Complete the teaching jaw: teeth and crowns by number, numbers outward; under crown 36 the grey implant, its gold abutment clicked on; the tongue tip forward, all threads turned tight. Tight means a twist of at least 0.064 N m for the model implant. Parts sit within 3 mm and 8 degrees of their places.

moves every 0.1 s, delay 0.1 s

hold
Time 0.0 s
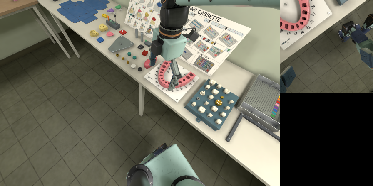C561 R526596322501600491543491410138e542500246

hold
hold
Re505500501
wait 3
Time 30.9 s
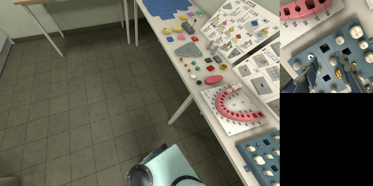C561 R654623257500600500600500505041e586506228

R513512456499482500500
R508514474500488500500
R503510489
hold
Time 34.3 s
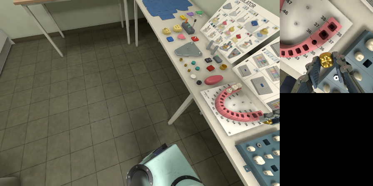C561 R645623287500600499593500464030e585508239

R481501563501527500500
R481503563501526500500
R481506562500526500500
R483508558500525499500
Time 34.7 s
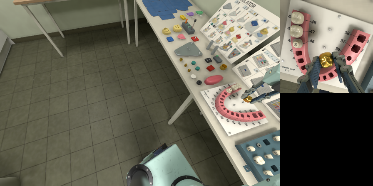C561 R637624314500600499572500431030e584514253

R487510544501518499500
R492511527501511500500
R497507511501506500500
R500502503501502500500
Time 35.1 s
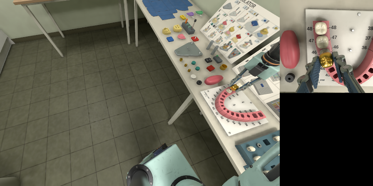C561 R632628331500600499554499416030e584522266

R500499499
hold
R500501499
R500505500
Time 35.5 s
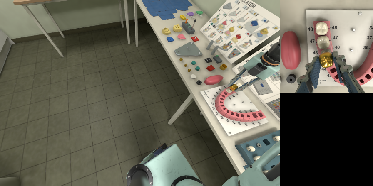C561 R631628331500600500553500415030e584522266

R500509500
R500511500
R500510500
R500509500
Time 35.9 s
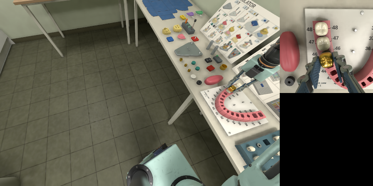C561 R631632331500600499553499415030e584523267

R501507500
R501505500
R500504500
hold
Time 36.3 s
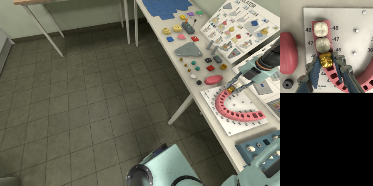C561 R632635331500600499553499415030e585524268

hold
R500502500500500500510
R500502500500500500507
hold
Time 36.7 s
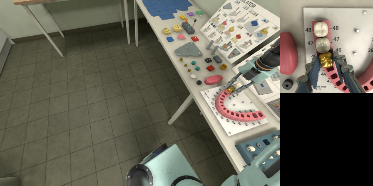C561 R632635331500600500553500415037e585524268

hold
R500496500
R500490500
R500483500
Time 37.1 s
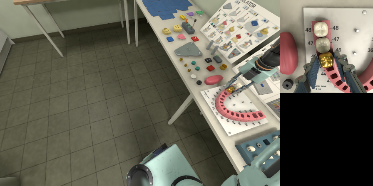C561 R632634331500600500553499415037e585524268

R500476500
R500476495500498500496
R501482487500496500500
R502489471500491500500
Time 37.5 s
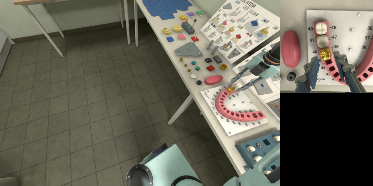C561 R632625329500600500555500416034e583521265

R503494453500484500500
R503497440500479500500
R503499435500477501500
R504499433499477501500
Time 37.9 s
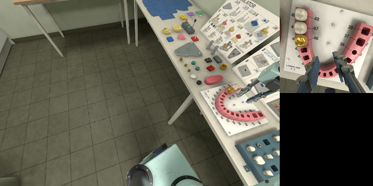C561 R633623308501600500574500433033e581512253

R504500433499477500500
R504500434499477500500
R504500435499477500500
R504500434499477500500
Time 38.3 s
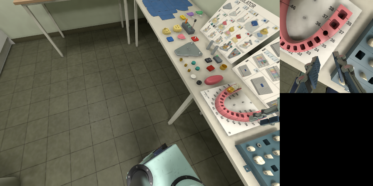C561 R635622280500600501592500461034e577504236

R504499432499477501500
R504500433499477501500
R504502434499477500500
R504504435499477500500
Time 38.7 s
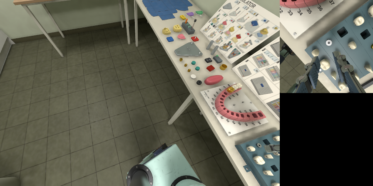C561 R636623251500600501600500495033e572500225

R504507436499477500500
R504511447498481500500
R502514464498487500500
R501512481499492500500
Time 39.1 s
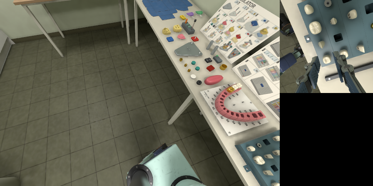C561 R638626226500600500597500524033e571499218

R501506493
hold
hold
hold
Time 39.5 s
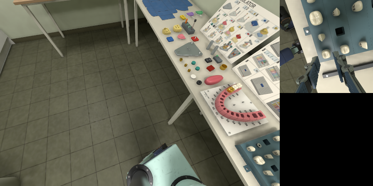C561 R638629223500600500596501529033e573500216

hold
R500511500
R499521500
R500523500
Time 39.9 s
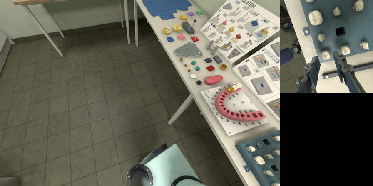C561 R638632223500600499596501529033e574500217

R500516501
R500510500
R500505500500500500485
hold
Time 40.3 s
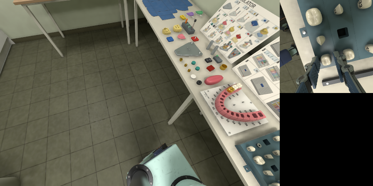C561 R638638223499600499596501529033e580502217

hold
hold
R500500500
hold
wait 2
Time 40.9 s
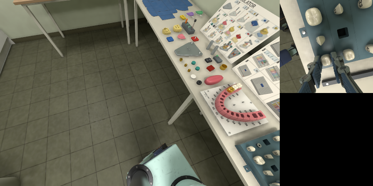C561 R638638223499600499596501529023e580502217

R500491500
R500480500
R500468500
R500461501500501500500
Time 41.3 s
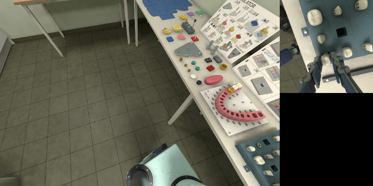C561 R638632223500600499596500529023e577501217

R499461508500503500500
R497468519500506500500
R496479537500512501500
R494489553500517501500
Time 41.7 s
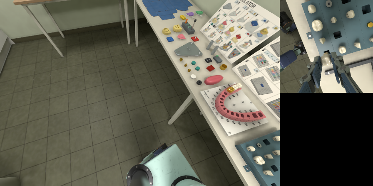C561 R637617228500600499598500522023e566498217

R493496562500520500500
R492500564501520500500
R493501563501521500500
R493501564501521500500
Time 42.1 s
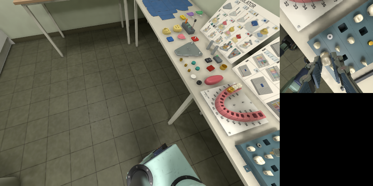C561 R634616255500600499600500493023e567498222

R492500564501521500500
R492500564501521500500
R493500564501522500500
R493501564501521500500
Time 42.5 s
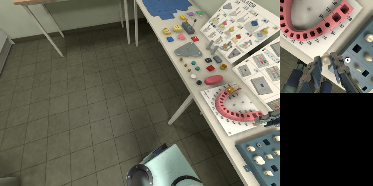C561 R631616282500600499593500462023e573501232

R492501563501521499500
R492502563501521499500
R493505562501521500500
R494508557501519500500
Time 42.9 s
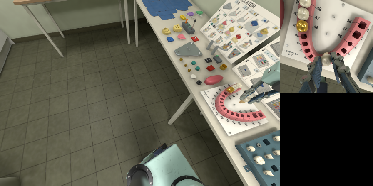C561 R627616310500600499576499436023e578507246

R495510543501514500500
R497510526501509499500
R499507511
R500502503501501500500
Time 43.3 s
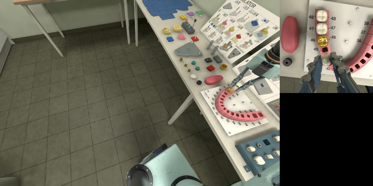C561 R626621326500600499563499423023e581515259

hold
hold
R500511500
R500522500
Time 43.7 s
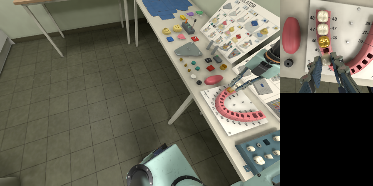C561 R626621327500600500563500422023e581516259

R500527500
R500525500
R500520500
R500515500
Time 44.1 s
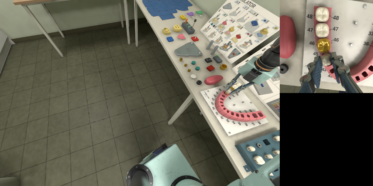C561 R626632326500600499563499422023e584519262

R500509500
R500505500
hold
hold
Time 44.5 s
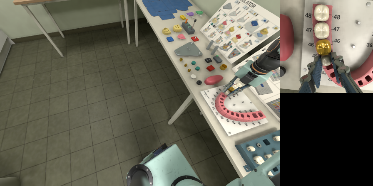C561 R626635326500600500563500423023e585520263

R500501500500501501510
R500501500500501500508
R500501500500500500500
hold
R500497500
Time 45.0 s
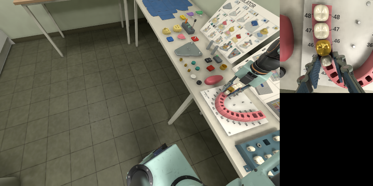C561 R625636326500600500563500422031e585520263

R500490500
R500482500
R500474500
R503475496500498500500
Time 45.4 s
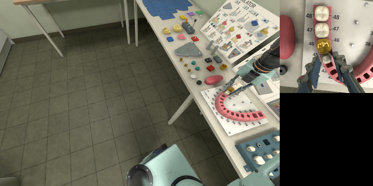C561 R625632326500600500563500422031e584519262

R508481490500495500500
R517490479500490500500
R527495466500483500500
R535497457500479500500
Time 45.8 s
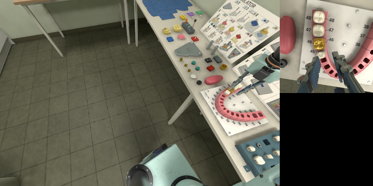C561 R629623322500600500569500427031e584515257

R537499453500477500500
R538500452500476500500
R539500451499475500500
R539500452499475500500
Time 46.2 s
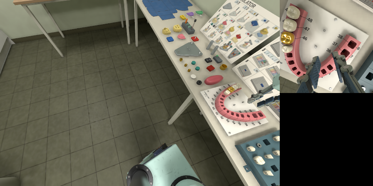C561 R645623302500600500589500454031e590513246

R538500453500476500500
R538500452500476500500
R538501451500476500500
R538505452500476499500
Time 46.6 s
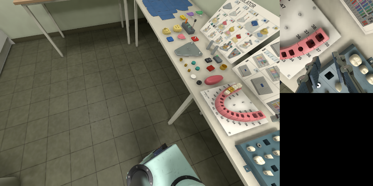C561 R661622282499600500599501489031e597515236

R537508454500476499500
R530511462499480500500
R521514474499487500500
R511513486500493499500
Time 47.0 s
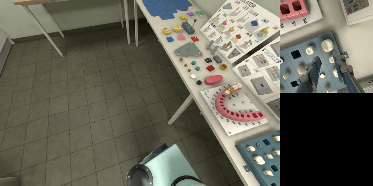C561 R676626263499600500598501522031e605519227

R504506495500497499500
hold
hold
R500500500
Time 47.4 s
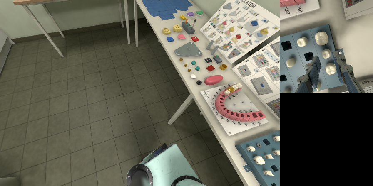C561 R679629259499600500596501529031e608521225

R500506500
R500517500
R500522501
R500519500
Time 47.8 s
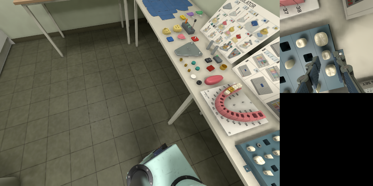C561 R679632259500600499596500528031e609522225

R500513500
R500508500
R500504500500500500485
hold
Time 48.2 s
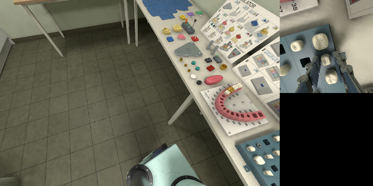C561 R679638259500600499596501528031e611525226

hold
hold
hold
hold
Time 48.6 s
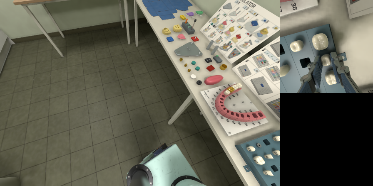C561 R679639259500600499596501528022e611525226

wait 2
R500490500
R500479500
R500468500
R499462501
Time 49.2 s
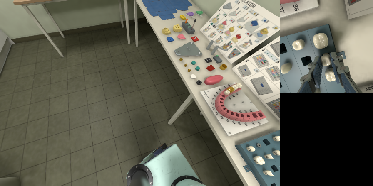C561 R679634259500600499596500528022e609523226

R494462506500502500500
R488467513500506500500
R476479526500512500500
R466489537500518501500
